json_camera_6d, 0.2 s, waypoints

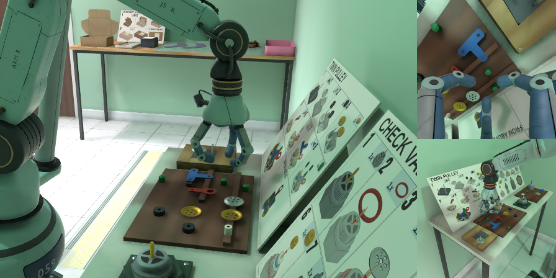R 34 48 843, -2 94 35, 99 -4 16, 42, tips 0 -29 132, 25 14 133, -25 15 132. Base. Camera 397, 3 -94 -34
{"arm": {"position": [0.034, 0.048, 0.843], "rotation": [-0.168, -0.346, 0.923, 0.986, -0.041, 0.164], "gripper": 0.042, "thumb": [0.000, -0.029, 0.132], "index": [0.025, 0.014, 0.133], "middle": [-0.025, 0.015, 0.132]}, "base": [0.000, 0.000, 0.000]}

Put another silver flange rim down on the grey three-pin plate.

{"arm": {"position": [0.047, 0.065, 0.801], "rotation": [-0.018, -0.340, 0.940, 1.000, 0.007, 0.021], "gripper": 0.041, "thumb": [0.000, -0.029, 0.132], "index": [0.025, 0.014, 0.133], "middle": [-0.025, 0.014, 0.133]}, "base": [0.000, 0.000, 0.000]}
